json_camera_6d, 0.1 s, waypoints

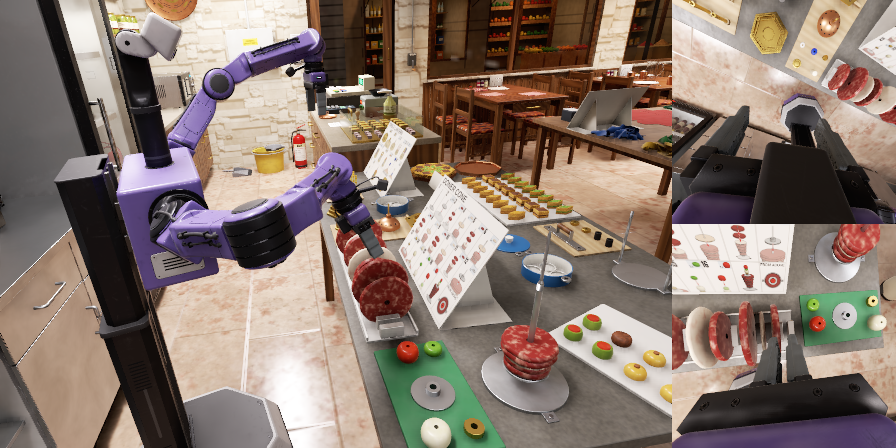R 92 62 970, 48 83 28, 20 21 -96, 13. L -68 -398 1431, 6 91 42, 39 37 -85, 94. Base. Camera 693, -6 -91 -42
{"right": {"position": [0.092, 0.062, 0.970], "rotation": [0.851, -0.521, 0.069, 0.204, 0.205, -0.957], "gripper": 0.013}, "left": {"position": [-0.068, -0.398, 1.431], "rotation": [0.921, -0.210, 0.329, 0.386, 0.368, -0.846], "gripper": 0.094}, "base": [0.000, 0.000, 0.000]}

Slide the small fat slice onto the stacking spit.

{"right": {"position": [0.066, 0.063, 0.994], "rotation": [0.888, -0.459, -0.001, 0.169, 0.328, -0.930], "gripper": 0.013}, "left": {"position": [-0.068, -0.397, 1.431], "rotation": [0.921, -0.211, 0.329, 0.386, 0.367, -0.846], "gripper": 0.094}, "base": [0.000, 0.000, 0.000]}
